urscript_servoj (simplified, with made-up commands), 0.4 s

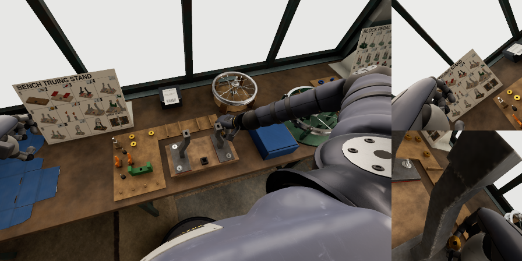R joints 62 66 -115 98 4 -18 82, 451 -342 69, 0 0 -100, 95 31 0, 10, tips 15 30 124, 15 66 125, 7 45 63, -10 43 56, -22 41 51. L joints 84 74 -89 130 47 -53 55, 501 239 379, 20 -6 -98, -95 25 -21, 21, tips 17 -22 106, 17 -72 108, 6 -43 74, -10 -40 66, -21 -39 60. Torso joints 824. Base. Head -27 57. Camera 113 -32 772, 49 -25 -84, -45 -89 0
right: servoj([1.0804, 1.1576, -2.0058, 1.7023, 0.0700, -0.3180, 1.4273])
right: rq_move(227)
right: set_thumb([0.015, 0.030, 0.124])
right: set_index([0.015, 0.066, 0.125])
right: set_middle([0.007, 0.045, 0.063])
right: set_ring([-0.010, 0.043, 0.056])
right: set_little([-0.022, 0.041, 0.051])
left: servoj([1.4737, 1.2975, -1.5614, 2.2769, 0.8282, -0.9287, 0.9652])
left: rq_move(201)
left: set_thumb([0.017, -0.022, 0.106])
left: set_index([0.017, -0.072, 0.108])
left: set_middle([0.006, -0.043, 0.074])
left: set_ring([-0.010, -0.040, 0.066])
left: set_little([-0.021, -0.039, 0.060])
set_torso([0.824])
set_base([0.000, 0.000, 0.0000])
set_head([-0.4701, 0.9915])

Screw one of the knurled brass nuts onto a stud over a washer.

right: servoj([1.0783, 1.1581, -2.0046, 1.7030, 0.0683, -0.3168, 1.4284])
right: rq_move(209)
right: set_thumb([0.014, 0.025, 0.124])
right: set_index([0.015, 0.072, 0.126])
right: set_ring([-0.011, 0.043, 0.056])
right: set_little([-0.021, 0.041, 0.051])
left: set_thumb([0.016, -0.023, 0.106])
set_base([0.000, 0.000, 0.0004])
set_head([-0.4679, 0.9910])
